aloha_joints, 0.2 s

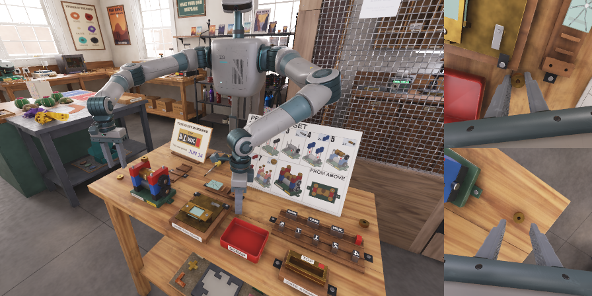R joints 82 23 -95 58 -92 78 11, 767 -216 75, 0 0 -100, 41 -91 0, 48. L joints 82 41 -107 79 -92 67 -26, 676 327 15, 0 0 -100, -91 -41 0, 27. Torso joints 811. Base. Camera 1173 557 538, -76 -46 -46, -51 86 -1
[1.432, 0.713, -1.864, 1.375, -1.608, 1.175, -0.460, 0.21, 1.427, 0.410, -1.664, 1.010, -1.603, 1.366, 0.189, 0.38, 0.811, 0.000, 0.000, 0.000]

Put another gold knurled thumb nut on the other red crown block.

[1.434, 0.713, -1.863, 1.374, -1.606, 1.178, -0.461, 0.00, 1.427, 0.409, -1.664, 1.010, -1.602, 1.367, 0.190, 0.38, 0.811, 0.000, 0.000, 0.000]
